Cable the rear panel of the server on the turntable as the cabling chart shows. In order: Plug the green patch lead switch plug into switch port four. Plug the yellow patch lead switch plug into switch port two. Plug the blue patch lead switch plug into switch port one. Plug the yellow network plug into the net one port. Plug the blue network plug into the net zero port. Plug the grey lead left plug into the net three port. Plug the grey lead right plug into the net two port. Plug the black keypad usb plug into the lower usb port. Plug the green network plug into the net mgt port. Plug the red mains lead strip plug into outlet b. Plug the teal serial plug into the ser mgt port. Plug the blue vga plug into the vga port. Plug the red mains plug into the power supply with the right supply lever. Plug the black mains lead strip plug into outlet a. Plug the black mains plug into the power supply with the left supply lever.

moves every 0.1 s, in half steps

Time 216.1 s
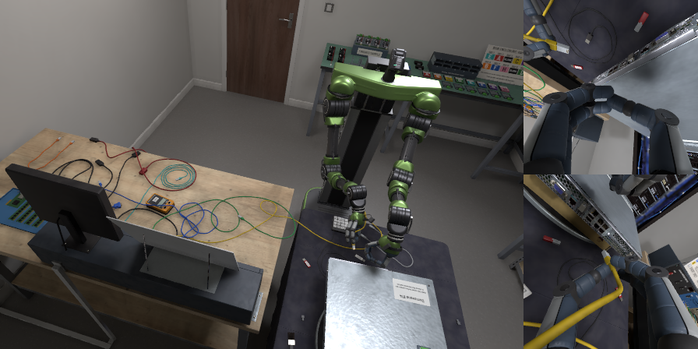C545 R631793444467531411435424498003t500492644i512508644m488516647e630802569 L639780414452588492547517414000t500504629i512495631m488495631e694752508

B519516495
B511509497
hold
hold
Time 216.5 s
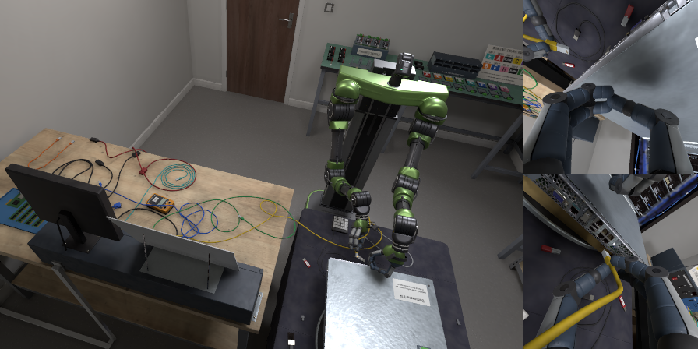C545 R634794436466531411435424498003t500492644i512508644m488516647e632802563 L642782405452587493546519413000t500504629i512495631m488495631e696752502

hold
hold
hold
hold
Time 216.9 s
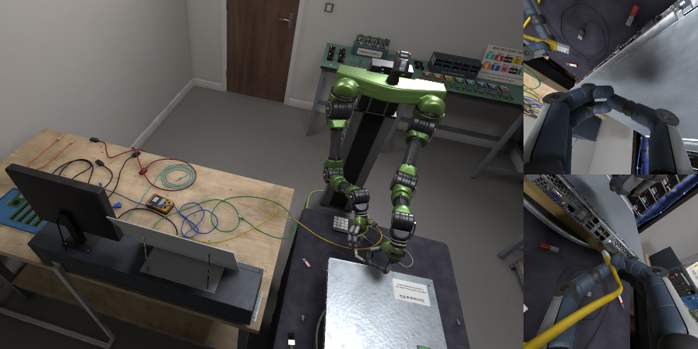C545 R633793438466531411435424498003t500492644i512508644m488516647e632802563 L640781408452588492546518413000t500504629i512495631m488495631e695751503

hold
hold
hold
hold
